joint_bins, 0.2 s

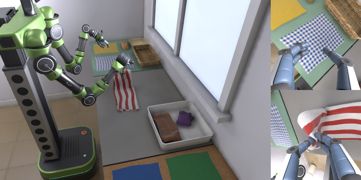R joints -16 25 108 54 -97 136, 543 52 152, 3 33 -94, -7 -94 -33, 0, tips 0 -10 146, 12 3 147, -12 3 148. L joints 44 13 136 47 -106 112, 467 471 192, 44 31 -84, 70 -70 11, 36, tips 0 27 145, 12 -26 147, -12 -26 146. Torso joints 497. Base. Camera 346 -1266 975, 18 78 -60, 97 -23 -1

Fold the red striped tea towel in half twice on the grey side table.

160 114 131 170 132 111 0 128 128 128 128 128 128 128 128 128 128 128 128 128 128 128 73 128 128 128 128 128 128 128 128 128 128 128 128 128
